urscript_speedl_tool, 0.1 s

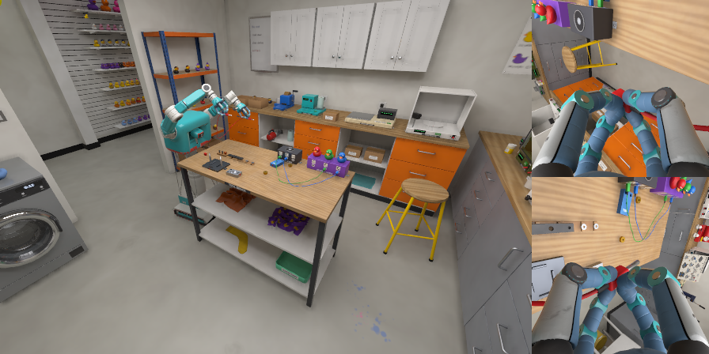R -296 441 1640, 65 69 -32, 12 -50 -86, 5, tips 0 -14 121, 5 0 115, 0 5 116, -16 0 122. L -148 526 1824, 64 71 -30, -76 50 -42, 2, tips 0 12 122, 6 0 117, 0 -3 116, -17 0 123. Base. Camera 806, 0 52 85, 100 1 0

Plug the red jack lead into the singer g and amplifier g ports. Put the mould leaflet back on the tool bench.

speedl(in_tool([-0.017, 0.006, -0.091, 0.00, 0.00, 0.00]), a=5) # right
rq_move(255) # right
set_thumb([0.000, 0.000, 0.000]) # right
set_index([0.000, 0.000, 0.000]) # right
set_middle([0.000, 0.000, 0.000]) # right
set_ring([0.000, 0.000, 0.000]) # right
speedl(in_tool([-0.083, -0.105, -0.186, 0.00, 0.00, 0.00]), a=5) # left
rq_move(255) # left
set_thumb([0.000, 0.000, 0.000]) # left
set_index([0.000, 0.000, 0.000]) # left
set_middle([0.000, 0.000, 0.000]) # left
set_ring([0.000, 0.000, 0.000]) # left
set_base([0.000, 0.000, 0.00])
